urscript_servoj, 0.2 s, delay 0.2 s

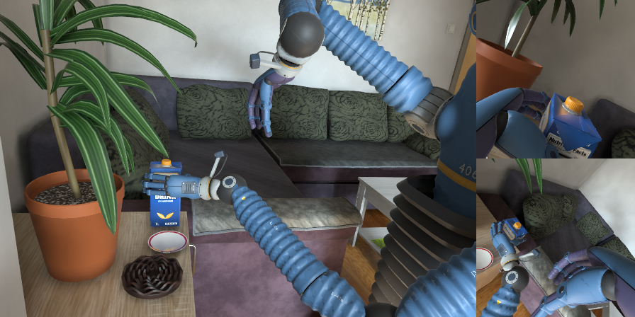R joints 137 28 -112 113 103 -109 152, 624 -117 367, 0 0 -100, 19 -98 0, 56, tips 15 6 144, 23 77 142, 6 77 142, -11 77 137. L joints 53 -1 -55 84 -20 -45 126, 858 -321 142, 47 -84 -28, -88 -45 -14, 103, tips 15 27 139, 27 -90 145, 7 -92 143, -12 -91 139. Torso joints 227. Camera 844 658 558, -20 -92 -33, -98 18 9
servoj([2.3851, 0.4958, -1.9593, 1.9715, 1.7962, -1.9066, 2.6585]) # right
rq_move(132) # right
set_thumb([0.015, 0.006, 0.144]) # right
set_index([0.023, 0.077, 0.142]) # right
set_middle([0.006, 0.077, 0.142]) # right
set_ring([-0.011, 0.077, 0.137]) # right
servoj([0.9207, -0.0215, -0.9549, 1.4733, -0.3478, -0.7823, 2.1918]) # left
rq_move(29) # left
set_thumb([0.015, 0.027, 0.139]) # left
set_index([0.027, -0.090, 0.145]) # left
set_middle([0.007, -0.092, 0.143]) # left
set_ring([-0.012, -0.091, 0.139]) # left
set_torso([0.227])

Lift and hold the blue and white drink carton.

set_thumb([0.015, 0.006, 0.143]) # right
set_index([0.023, 0.077, 0.143]) # right
set_ring([-0.010, 0.077, 0.137]) # right
rq_move(77) # left
set_index([0.024, -0.071, 0.143]) # left
set_middle([0.007, -0.076, 0.144]) # left
set_ring([-0.012, -0.073, 0.137]) # left
